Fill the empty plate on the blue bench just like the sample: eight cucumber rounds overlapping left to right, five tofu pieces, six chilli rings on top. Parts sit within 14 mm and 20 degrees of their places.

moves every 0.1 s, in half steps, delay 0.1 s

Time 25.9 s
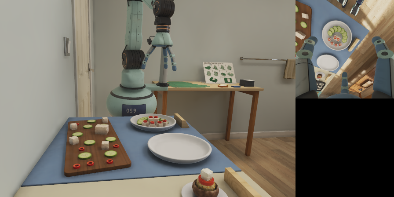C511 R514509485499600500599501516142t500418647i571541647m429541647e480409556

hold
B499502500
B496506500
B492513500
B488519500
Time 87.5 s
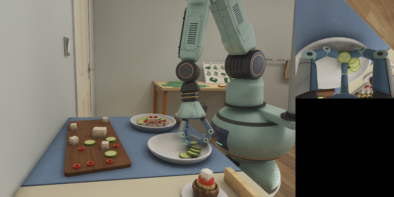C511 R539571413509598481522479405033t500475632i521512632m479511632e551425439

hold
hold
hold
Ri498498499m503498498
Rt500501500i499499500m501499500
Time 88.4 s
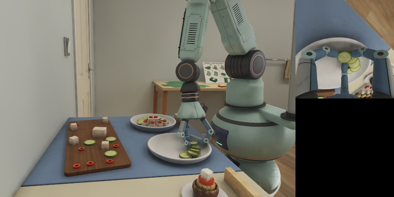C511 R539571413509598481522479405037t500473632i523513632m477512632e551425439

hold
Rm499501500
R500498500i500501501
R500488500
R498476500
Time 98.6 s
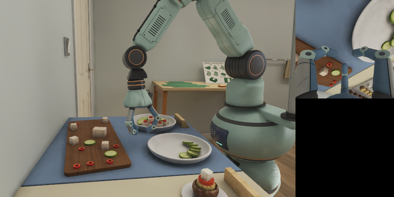C511 R491562414510599492552488415040t500472632i524514633m476514632e538434441

R396498492506510507500
R398500490506510507500
R404502491506510507500
R413502491506510507500
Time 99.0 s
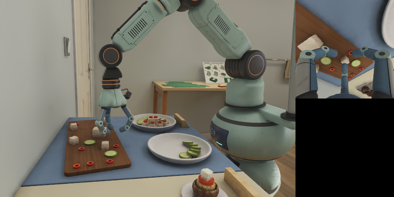C511 R465562413505600496545495411040t500472632i524514633m476514632e527448438

R429504494506510507500
R450508496506508507500
R471508498503506505500
R487506498
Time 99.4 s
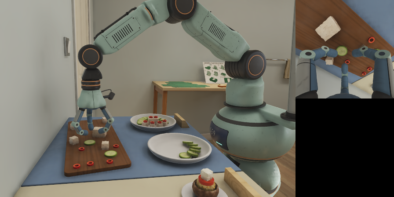C511 R452563412501600500539500408040t500472632i524514633m476514632e522456437

hold
hold
hold
R500514500t500496501i503502500m496502501
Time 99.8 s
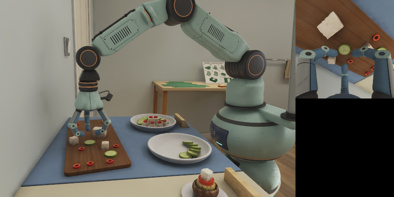C511 R451564412500600501538501408040t500472632i524514633m476514632e522456437

R500526502
R500532502m497502500
R500528500t500499500i502501500
R500526500
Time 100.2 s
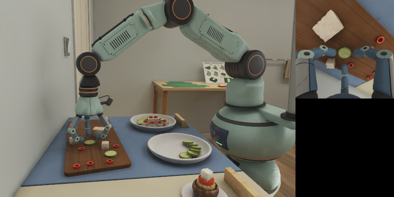C511 R451569412500600501538501408047t500468633i527515633m473516633e521458436

R500520500
R500514500
R500510500
R500506500
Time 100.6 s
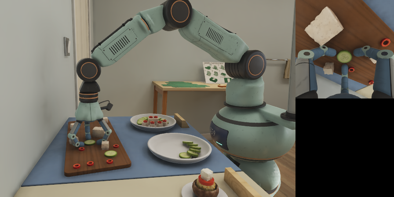C511 R451573412500600501538501408048t500468633i528516632m473516632e519461436

hold
hold
Rt500504500i496498500m504498500
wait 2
Rt500506500i496498500m504498500
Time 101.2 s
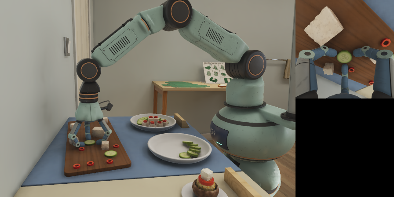C511 R451573412500600500538501408043t500471632i526515632m475515632e519461436

Rm504498501
Ri497498501m504498501
Rt500498501i501500501m501499501
Rt500500499i498499499m502499499
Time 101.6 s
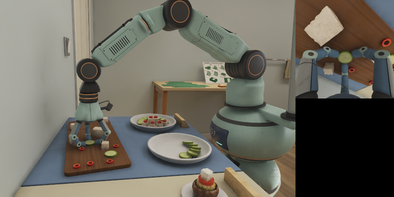C511 R451573412499600500538501408035t500475633i523513632m478513633e519461436

Rt500502499i496498498m504498498
Rt500502498
R500498500t500503499i496498499
R502490500m504498498
R504476499
R508462500
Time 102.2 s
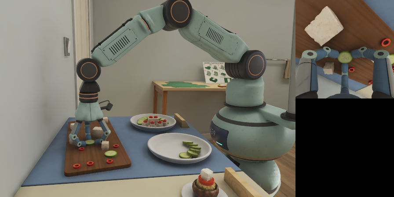C511 R451572412500600500538501408033t500476632i522512632m479512632e519460436

R526456505500496498500i496498498
R555458507497488496500
R582470510497480495500
R600484512496476493500
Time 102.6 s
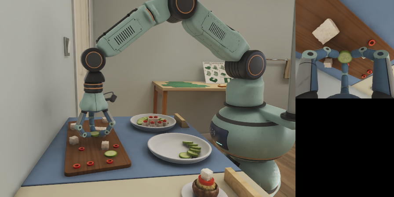C511 R457564413501600500542499409033t500476632i522512632m479512632e524451437

R606496511494474493500
R607500513494472493500
R607502513496472493500
R607500513496474491500
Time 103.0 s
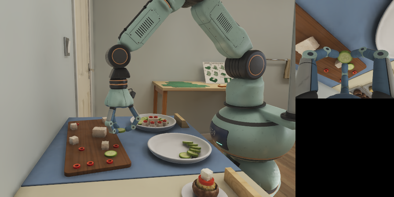C511 R479562415505600496558494419033t500476632i522512632m479512632e535438440

R605500513496474491500
R605502513496472493500
R606502511496472493500m503497499
R609500513496474491500
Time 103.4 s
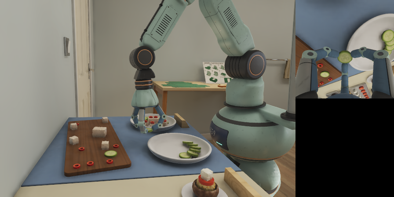C511 R506562418512599495575488435033t500476632i522512632m479512632e546428442

R598502513494474491500
R588508511494474491500
R569514508496476493500
R544518503497480495500
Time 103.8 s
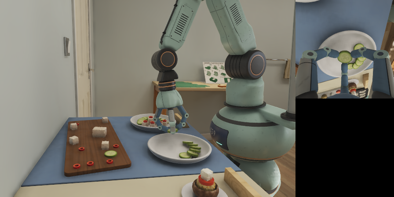C511 R525562420517598494584482449033t500476632i521512632m479511632e551424443

R521516502497486495500
R506510501499494496500
R500506500
R500502500
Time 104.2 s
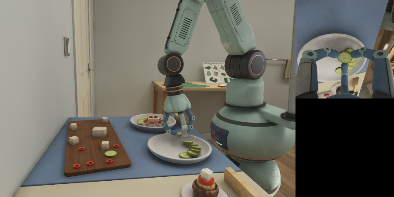C511 R531565420521598494588478458033t500476632i521512632m479511632e550425442

hold
Ri497497498m504498498
hold
R500506500
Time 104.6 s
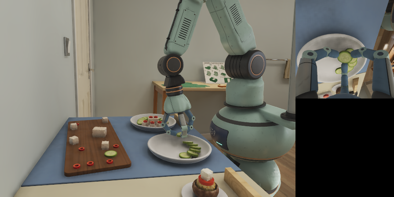C511 R531566420522598495588478458032t500476632i522512632m479512632e550425442

R502516500
R502520500
R500518500
R500514500
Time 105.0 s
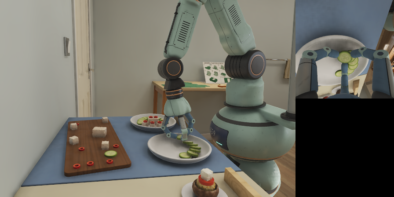C511 R531569420522597495588478458032t500476632i522512632m479512632e548427441

R500510500
hold
R500502500500500502500
hold
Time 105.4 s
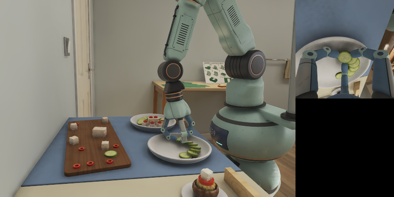C511 R531571420521598495588478458032t500476632i522512632m479512632e546428440

hold
hold
Rt500501499i498499499m502499499
Rt500501500i499500500m501500500
Rt500498500i502501500m498501500
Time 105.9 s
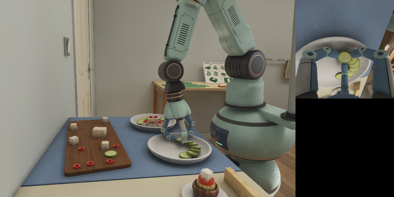C511 R531571420521598495588479458033t500475632i522512632m479512632e546428440

Rt500497500i503502500m497502500
hold
Rt500498500m498501500
hold
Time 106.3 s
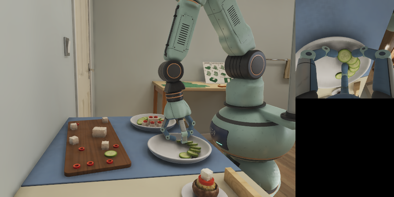C511 R531571420521598495588479458039t500472632i525513632m476513632e546428440

Rm499501500
R500494500
R500482500i500501500
R495472497i500501501
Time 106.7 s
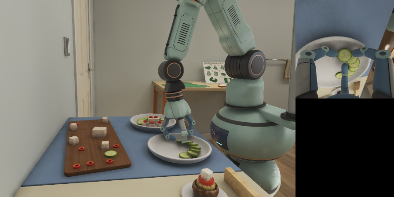C511 R531570420521598495588479458040t500472632i525514632m476514632e546428440

R484466493
R471470488500506500500
R464478483502516500500
R459488480504526501500
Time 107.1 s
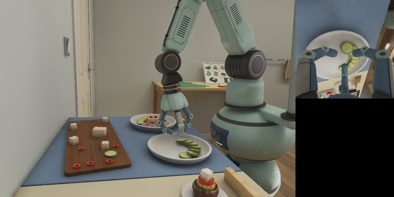C511 R527563419520598494587479455041t500472632i525515633m475514632e550425442

R457492478505534503500
R455496479505536503500
R455498479505538503500
R454500477505538503500
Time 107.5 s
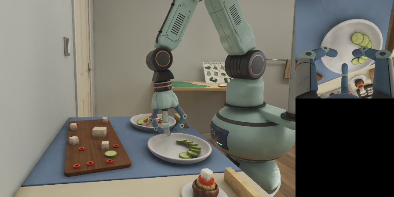C511 R517562414517598493573483434041t500472632i525515633m475514632e548426441

R457500478503538504500
R457500478505538503500
R457500480505538503500
R457500478505538503500
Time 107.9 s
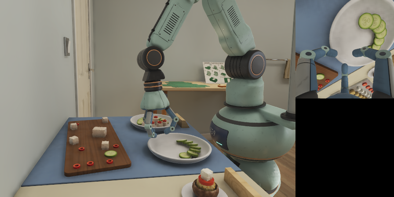C511 R507562409513599493552487416041t500472632i525515633m475514632e545429439

R457500478505536503500
R457500478505536503500
R457500478505538503500
R457500478505538503500
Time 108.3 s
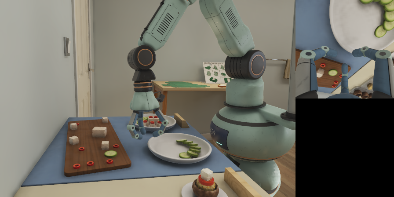C511 R498562405509599493527491404041t500472632i525515633m475514632e542432437

R457500478505538503500
R457500478505538503500
R457500478505538505500
R457500478505538505500
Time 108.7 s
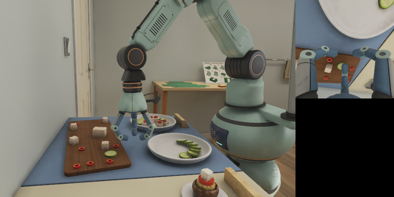C511 R488562400505600495499495400041t500472632i525515633m475514632e539436434

R455500479505538503500
R455500479505538503500
R455502479505538503500
R461506479503534504500
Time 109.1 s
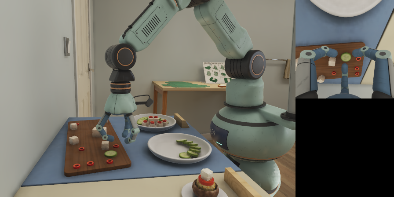C511 R478562396502600498470499404041t500472632i525515633m475514632e535442430

R468508482503528504500
R477506488502518502500
R489506496500508502500
R498504498
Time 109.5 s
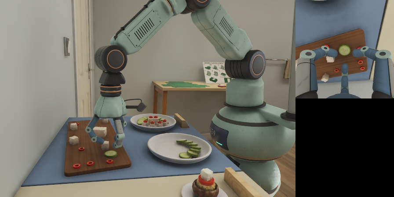C511 R472563393500600500454500411041t500472632i525515633m475514632e532447428

R502502500500500500500
hold
hold
R500512500t500496500i503501500m497502500
R502526498
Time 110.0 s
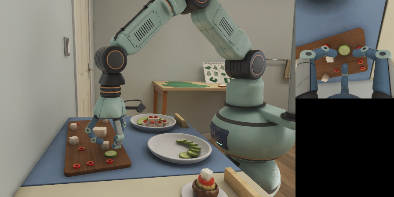C511 R472564392500600500454500411041t500472632i525515633m475514632e531448427

R500532498
R500528498i501501500
R500524500
R500520502
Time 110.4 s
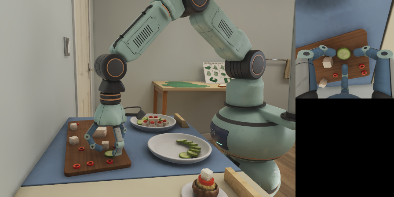C511 R472570392500600500454500411048t500468632i528516633m473516632e530451426

R500514500
R500510500
R500506500
hold
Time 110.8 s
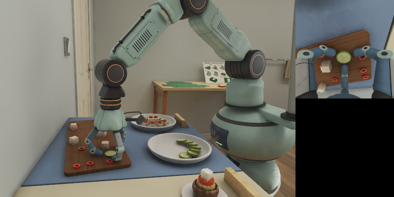C511 R472573392500600500454500411048t500468632i527516632m472516632e529452426

hold
Rt500505501i496498501m504498501
hold
hold
Rt500506500i496498500m504497500
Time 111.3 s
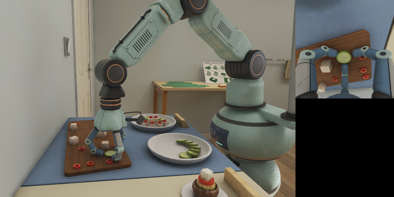C511 R472573392500600500454500411041t500472633i525514632m475515632e529452426

Ri496498500m504497500
Ri496498500m504497500
Rt500498500i499499500m499500500
Rt500500499i498499499m502498499
Rt500502499i496498498m504497498
hold
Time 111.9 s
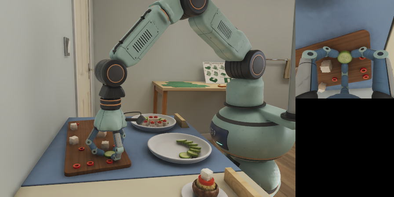C511 R472573392500600500454500411034t500475632i522512632m478513632e529452426

R500500500t500503499m505498498
R500490500
R504476501
R509462504
R523456512
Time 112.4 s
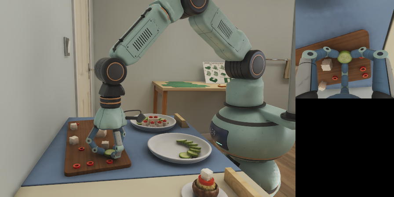C511 R472571392500600500454500411033t500476632i521512632m479512632e529451426

R546460525501502496500
R564472536500504492500
R574486542500504490500
R576496544500504490500
